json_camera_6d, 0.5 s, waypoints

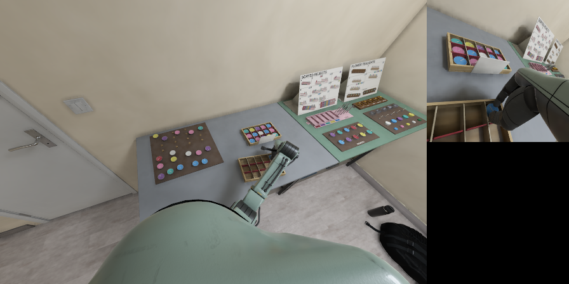R 369 83 880, 1 61 79, 46 -71 54, 4, tips 19 38 149, 22 70 151, 8 53 81, -13 50 72. Base. Head -20 52. Camera 1635, 0 -62 -79
{"arm": {"position": [0.369, 0.083, 0.880], "rotation": [-0.888, -0.361, 0.285, 0.460, -0.708, 0.535], "gripper": 0.004, "thumb": [0.019, 0.038, 0.149], "index": [0.022, 0.070, 0.151], "middle": [0.008, 0.053, 0.081], "ring": [-0.013, 0.050, 0.072]}, "base": [0.000, 0.000, 0.000], "head": [-0.350, 0.906]}

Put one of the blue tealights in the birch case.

{"arm": {"position": [0.369, 0.084, 0.881], "rotation": [-0.888, -0.361, 0.286, 0.460, -0.709, 0.535], "gripper": 0.008, "thumb": [0.019, 0.037, 0.148], "index": [0.020, 0.076, 0.150], "middle": [0.008, 0.051, 0.088], "ring": [-0.013, 0.048, 0.080]}, "base": [0.000, 0.000, 0.000], "head": [-0.348, 0.907]}
